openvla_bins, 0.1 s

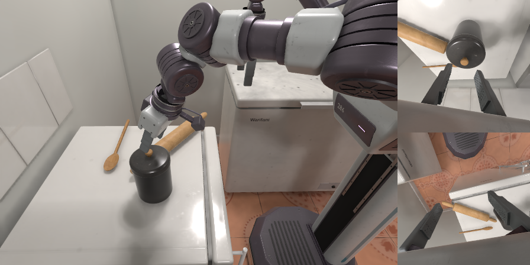R 140 -182 664, -1 78 63, 3 63 -78, 104. L -120 24 546, -38 60 71, -43 56 -71, 49. Camera 563, 1 -78 -63

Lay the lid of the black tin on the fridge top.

128 128 128 128 128 128 255 128 128 129 128 128 128 112
